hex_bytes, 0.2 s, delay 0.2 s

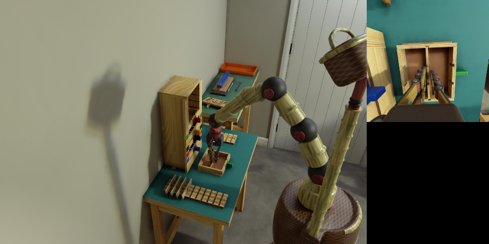R 151 1230 1397, 0 100 -1, 92 -1 -38, 11. Base. Camera 1268, -2 56 82, 100 3 0

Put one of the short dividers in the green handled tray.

7FE8037E3800800800DB2800800800
